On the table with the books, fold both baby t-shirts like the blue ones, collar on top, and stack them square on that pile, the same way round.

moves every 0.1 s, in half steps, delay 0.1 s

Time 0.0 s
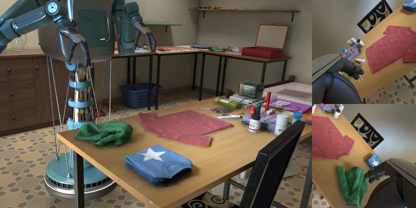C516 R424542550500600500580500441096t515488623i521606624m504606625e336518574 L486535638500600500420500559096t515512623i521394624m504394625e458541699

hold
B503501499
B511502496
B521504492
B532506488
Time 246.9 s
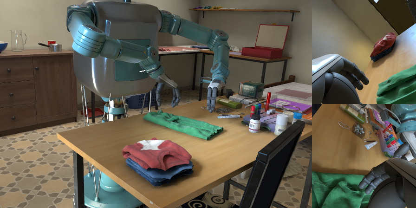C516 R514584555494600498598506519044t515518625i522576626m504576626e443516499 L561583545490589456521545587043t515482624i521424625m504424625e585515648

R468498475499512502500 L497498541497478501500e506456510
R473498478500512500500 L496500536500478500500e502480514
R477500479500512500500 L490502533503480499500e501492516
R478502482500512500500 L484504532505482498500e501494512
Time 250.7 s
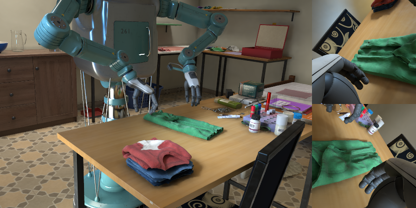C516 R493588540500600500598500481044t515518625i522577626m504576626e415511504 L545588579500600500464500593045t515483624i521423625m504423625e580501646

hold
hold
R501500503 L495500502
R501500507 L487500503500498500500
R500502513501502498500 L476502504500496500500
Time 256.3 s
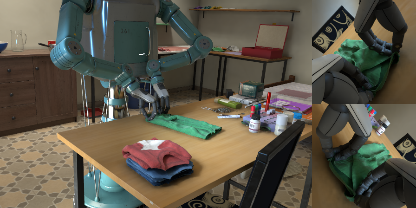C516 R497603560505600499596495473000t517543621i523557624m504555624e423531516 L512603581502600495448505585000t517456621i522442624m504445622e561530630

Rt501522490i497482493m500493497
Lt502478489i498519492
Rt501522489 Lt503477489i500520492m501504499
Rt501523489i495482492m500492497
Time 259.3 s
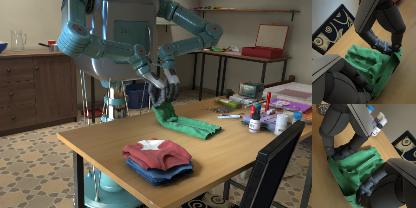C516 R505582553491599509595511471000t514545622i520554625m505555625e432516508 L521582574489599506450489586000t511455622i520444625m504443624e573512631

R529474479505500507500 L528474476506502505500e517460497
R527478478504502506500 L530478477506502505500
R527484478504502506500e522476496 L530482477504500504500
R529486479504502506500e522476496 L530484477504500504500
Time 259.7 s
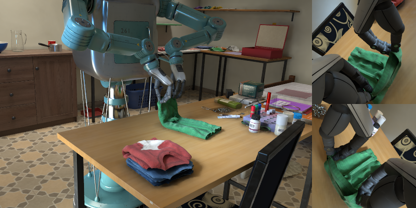C516 R510578549487598511594516471000t514545622i520554625m505555625e436512507 L526578570485598510452484586000t511455622i520444625m504443624e576506631

R530486477504502506500 L531488478504502504500
R530488477503502504500 L530488475504502504500
R530490475503502504500 L530490475504500504500
R530492475503502504500 L533492474503500504500
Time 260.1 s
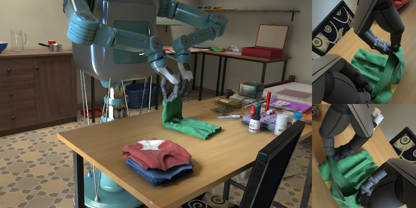C516 R517575544483597515593521470000t514545622i520554625m505555625e441507507 L533575565481597513453479586000t511455622i520444625m504443624e578501631

R530492475503502504500 L533494474503500504500
R530496477503502504500 L533496474503500504500
R530500475504502504500 L530500475504500504500e501484489
R532504476504500504500 L530504475504500504500
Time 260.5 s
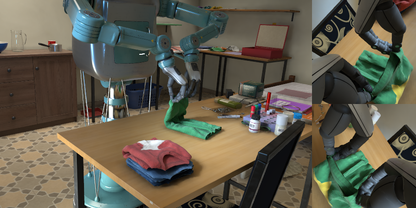C516 R523574539480596517592525469000t514545622i520554625m505555625e445506508 L539574559478596516454476585000t511455622i520444625m504443624e578498630

R533506474504500506500 L533506474504500504500
R532510476 L533508474504502504500
R530512475503500504500 L533512474504502504500
R528514476504500504500e529498514 L531514473504500504500
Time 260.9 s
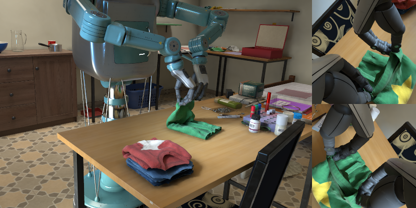C516 R529576534477595519591528470000t514545622i520554625m505555625e450506510 L545575555476595519455472585000t511455622i520444625m504443625e578497629

R530514477504500504500 L530514475503500504500
R530514477503502504500 L529516479504500502500
R526518479 L529518479504502502500
R526522479502502501500 L527520478
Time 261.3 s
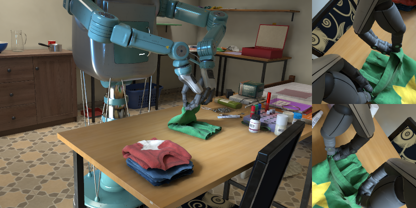C516 R536579529474594522590532470000t514545622i520554625m505555625e457507514 L552579549473594522456468584000t511455622i520444625m504443625e575499624

R527526478 L527524478501502503500
R527528478501502503500 L529528479
R525528481501502503500 L526530479
R521526484 L522528482502500501500
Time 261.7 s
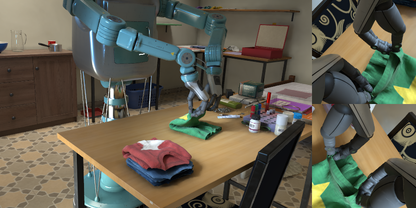C516 R541585525472593524589534469000t514545622i520554625m505555625e464510521 L558585545472593523458466584000t511455622i520444625m504443625e573502620

R515522487 L515522487e487508480
R509514491500500500500 L511514492
R504508496 L506506496500502500500
hold
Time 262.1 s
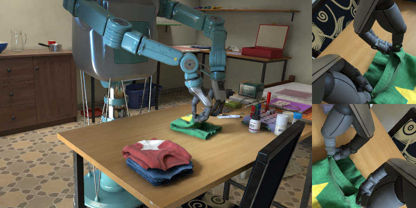C516 R543588523472593525589535470000t514545622i520554625m505555625e467512525 L560588543471593524459465584000t511455622i520444625m504443625e571504617

R500500500
hold
hold
hold
L500498500
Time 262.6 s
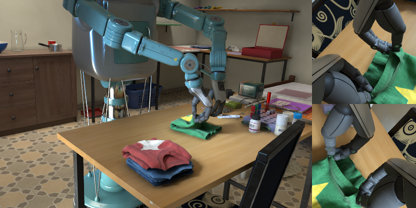C516 R543588523472593525589535469000t514545622i520554625m505555625e467512525 L560588543472593524459465584000t511455622i520444625m504443625e571504617

R501498498
Re500502491 L501498498e506502501
R500498500e497506483 Le512508504
Re494512477 Le515512505
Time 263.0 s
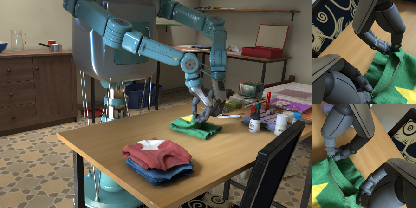C516 R543588523472593525589535469000t514545622i520554625m505555625e467512524 L560588543472593524459465584000t511455622i520444625m504443625e572505618

Re494514472 L500498500e517512506
Re493518470 Le520514505
Re495520470 Le521516506
Re495522470 Le520516505
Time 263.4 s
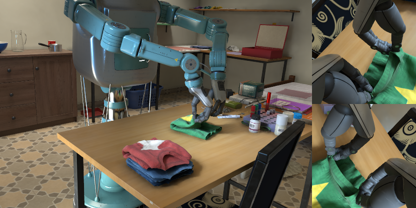C516 R543588523472593524589534469000t514545622i520554625m505555625e465516518 L560588543472593524459465584000t511455622i520444625m504443625e575508619

Re496522473 Le520518505
Re497520474 Le520520505
Re499520475 Le518520504
R500500500e500520478 Le516518504
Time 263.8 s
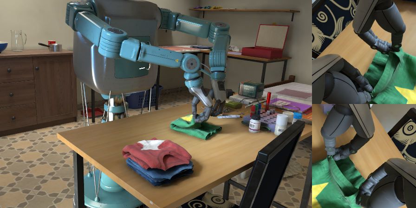C516 R543588523472593524589534469000t514545622i520554625m505555625e464520512 L560588543472593524459465584000t511455622i520444625m504443625e579512620

Re500518482 L500500500e514516503
R500502500e500514487 L500502500e511514501
R500502500502500501500e502510492 Le506510501
Re502508496
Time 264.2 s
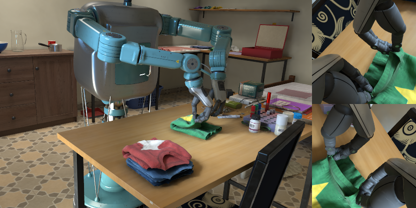C516 R544588523472593525589535469000t514545622i520554625m505555625e464523509 L561588543472593524459465584000t511455622i520444625m504443625e582515620

hold
hold
hold
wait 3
R500504500 L501504498
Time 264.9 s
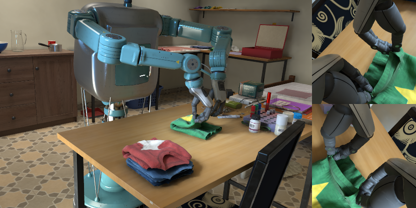C516 R544588523472593525589535470000t514545622i520554625m505555625e464524509 L560588543472593524459465584000t511455622i520444625m504443625e582515620

R503508499 L504508497
R506514496 L504514496
R508520493497498501500 L506520496
R508524493 L507524495500498500500
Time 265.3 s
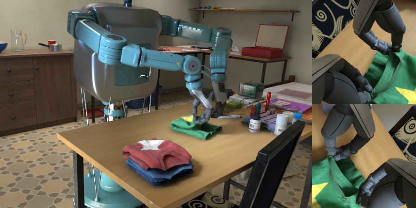C516 R545591522472593524589535470000t514545622i520554625m505555625e465525510 L561591542471593524459465584000t511455622i520444625m504443625e581517619

R508526493 L510526494
R508524493 L509524491
R508520493 L508522493
R505516494 L507516495
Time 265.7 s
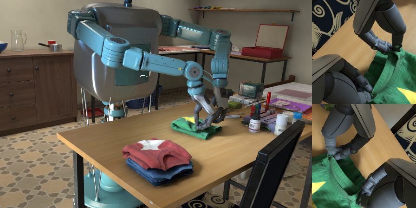C516 R546596521471593524589535470000t514545622i520554625m505555625e467528512 L563596540471593524458465584000t511455622i520444625m504443625e580520618

R504512497 L504510497
R503506499 L501506498
hold
hold
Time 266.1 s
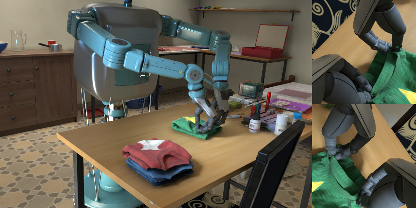C516 R547597520471593524589535470000t514545622i520554625m505555625e468528513 L564597540471593524458465584000t511455622i520444625m504443625e580520617

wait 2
R501500498 L503500499t507477489i499520491
R504500497498498499500t504517492i500485493m500493496 L504500497499500497500t506484493i499515493m500507497
R506500496497498496500t502502499i500496498m499499499 L504500496497498496500t505498499i500505497m500502499
R507500495496500496500t501492502i500502500m499502500 L505500494496498496500t504508502i500498499m500499500
R508500493495500493500t501486502i499507500m500507500 L508500493495500493500t504514502i500494500m501495500
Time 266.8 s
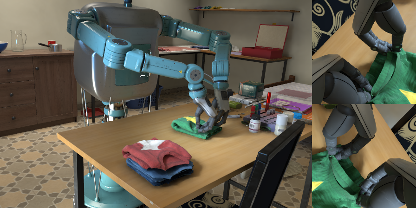C516 R548597519473594522590533470000t514544622i522555625m504555625e468528513 L564597539473593523457467584000t512456622i521444625m504443625e580520617

R513500493495500493500t502489502i500504500m500504500 L508500493495500493500t503512503i500496501m500496501
R513500493495498493500t501489501i500507500m500507500 L509500491495500493500t501511501i500493501m500494501
R512500495495498493500t500497500i500502500m500502500 L509500491495500493500t500504500i500497500m500497500
R511502492493498492500t500494500i500506500m500506500 L509500491493500492500t500504500i500494500m500495500
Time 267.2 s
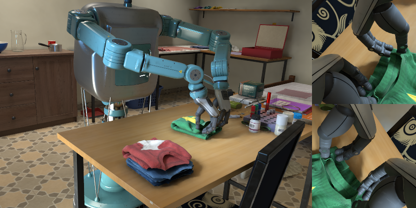C516 R550597518477596518591528470016t516531625i521562625m504562625e468529513 L567597537478596519455473585017t516470625i521438626m504438625e580520617

R511502492493498492500t500499500i500502500m500502500 L509502491493500492500t499500500i500498500m500498500
R514500494493498492500t500494500i500507500m500506500 L510502489493498492500t500505500i500494500m500494500
R515500492494498490500t500498500i500502500m500502500 L510502489493498492500t500502500i500498500m500498500e499496497
R515502492494498490500t500494500i500506500m500506500 L510502489491500491500t500506500i500495500m500494500
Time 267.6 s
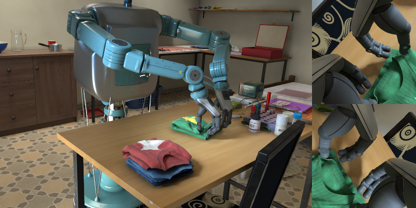C516 R553597516483598513593521470025t515527624i521567625m504567625e468529514 L569597535483598514453480586025t515473624i521433625m504433625e580520617

R513502491494498490500t500498500i500502500m500502500 L511500487491502491500t500502500i500499500m500498500
R515502492493498492500t500496500i500504500m500504500 L513502488493500492500t500504500i500496500m500496500
R514502489493498492500 L513500487495500493500
R517500488 L515500487496500494500
